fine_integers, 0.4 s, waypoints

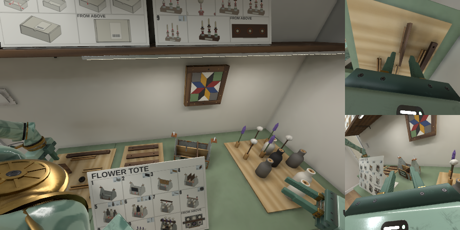R 495 -145 1046, 22 98 0, 98 -22 -2, 40. L 78 763 917, 1 0 -100, 73 68 1, 37. Base. Head 35 34. Camera 117 51 1459, 68 48 -56, 57 -82 0
49526,-14507,104616,-13728,-10807,-13540,4030,7757,76256,91720,12520,28661,16,3692,0,0,0,6116,5937

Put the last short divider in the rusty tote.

49544,-14524,104601,-13727,-10802,-13539,4030,7932,76109,88272,12532,28666,19,3692,1,1,2,6088,5944
